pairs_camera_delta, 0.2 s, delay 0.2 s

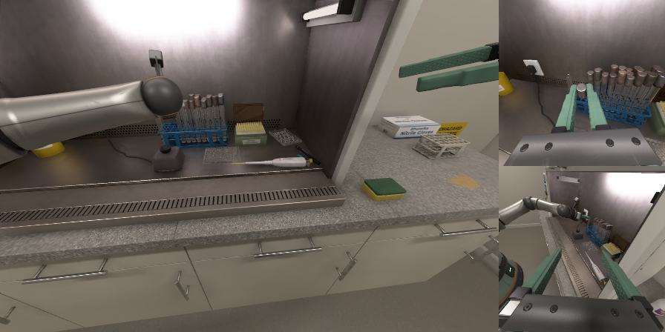R 254 -136 258, -88 3 47, 36 -58 73, 80. L -249 -187 511, -41 -27 87, 90 -26 34, 18. Camera 347, 0 -80 -60

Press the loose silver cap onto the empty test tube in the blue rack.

R: position x=+0 y=+0 z=+0 | L: position x=-44 y=-10 z=+1 rotation rx=+3.4 ry=-4.0 rz=-1.1 grip=-18
